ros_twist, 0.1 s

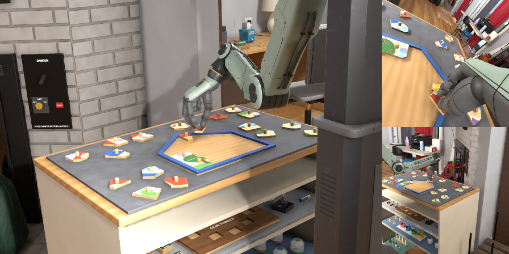R 659 -48 66, 0 -1 -100, 41 91 -1, 3, tips 19 45 149, 31 65 150, 8 68 150, -13 49 76. Base. Camera -801 851 615, 82 -48 -31, -52 -85 -5

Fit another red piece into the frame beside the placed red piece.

twist: {linear: {x: 0.001, y: 0.012, z: -0.045}, angular: {x: 0.00, y: -0.01, z: 0.05}}
gripper: {position: 0.000}
thumb: {thumb_x: 0.000, thumb_y: 0.000, thumb_z: 0.000}
index: {index_x: 0.000, index_y: 0.000, index_z: 0.000}
middle: {middle_x: 0.000, middle_y: 0.000, middle_z: 0.000}
ring: {ring_x: 0.000, ring_y: 0.000, ring_z: 0.000}
cmd_vel: {linear: {x: 0.000, y: 0.000}, angular: {z: 0.00}}
